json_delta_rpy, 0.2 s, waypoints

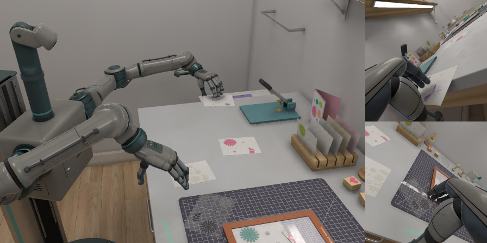R 493 -180 911, 0 0 -100, 98 22 0, 93, tips 15 -10 122, 21 103 119, 4 105 123, -13 105 119, -28 102 98. L 520 543 789, 42 -34 -84, -66 52 -54, 56, tips 15 -4 122, 21 -74 123, 4 -76 123, -12 -79 120, -27 -81 106. Camera 700 -842 1508, -19 83 -52, 98 21 -2

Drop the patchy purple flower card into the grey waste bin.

{"left": {"position": {"x": 3.1, "y": 0.4, "z": -2.9}, "rotation": {"roll": -4.6, "pitch": -5.5, "yaw": 0.7}, "grip": 0.40, "thumb": {"thumb_x": 0.0, "thumb_y": -11.0, "thumb_z": 0.0}, "index": {"index_x": 0.0, "index_y": 13.0, "index_z": 0.0}, "middle": {"middle_x": 0.0, "middle_y": 13.0, "middle_z": 0.0}, "ring": {"ring_x": 0.0, "ring_y": 12.0, "ring_z": 0.0}, "little": {"little_x": 0.0, "little_y": 8.0, "little_z": 1.0}}}
